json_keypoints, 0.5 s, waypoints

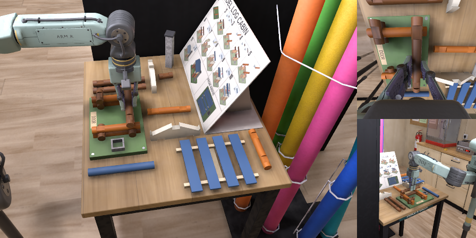R 500 364 87, 0 0 -100, 100 7 0, 20. Base. Camera 569 -360 773, 8 68 -73, 100 -8 3
{"arm": {"points": [499.8, 364.7, 206.7, 479.8, 363.0, 86.7, 519.9, 365.8, 86.7]}, "base": [0.0, 0.0, 0.000]}

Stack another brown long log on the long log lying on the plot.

{"arm": {"points": [500.4, 365.2, 201.7, 490.6, 365.1, 81.6, 511.0, 367.0, 81.7]}, "base": [0.1, -0.3, 0.000]}
